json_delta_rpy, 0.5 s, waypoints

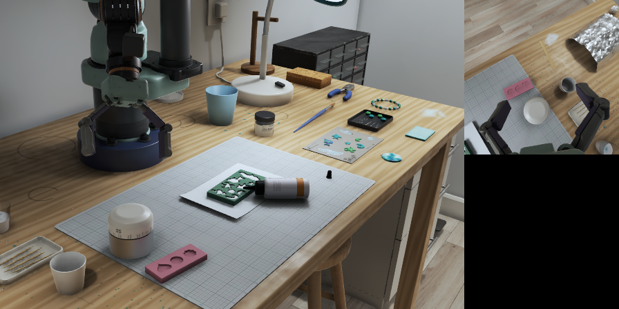R 238 269 919, 40 45 -80, 89 -38 24, 92. Camera 688 749 1226, -74 -53 -42, -59 80 4

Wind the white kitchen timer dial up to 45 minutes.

{"done": true}
